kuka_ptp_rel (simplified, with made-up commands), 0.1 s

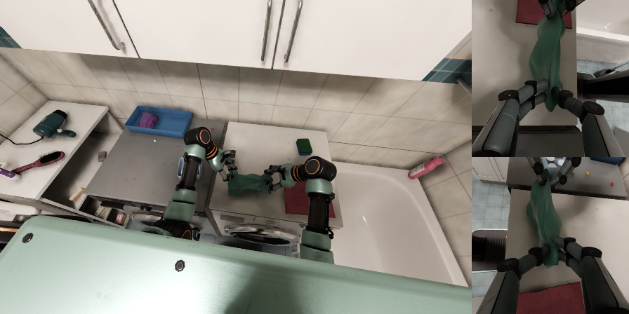R joints -2 -8 108 26 -95 0, 444 -72 993, 17 56 -81, 98 0 21, 2, tips 0 -8 143, 12 10 147, -12 12 146. L joints 10 -8 95 25 -108 11, 445 73 984, -10 -52 -85, -99 -1 12, 3, tips 0 9 144, 12 -10 146, -12 -12 146. Torso joints 894. Base. Head 9 57. Camera 122 10 1642, 53 8 -84, 15 -99 0

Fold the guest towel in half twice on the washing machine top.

R: PTP_REL {A1 -4.13, A2 -0.12, A3 3.03, A4 0.65, A5 1.49, A6 -1.41}
R: GRIP(0.0)
L: PTP_REL {A1 -2.66, A2 0.12, A3 2.05, A4 0.94, A5 -0.69, A6 0.20}
L: GRIP(0.0)
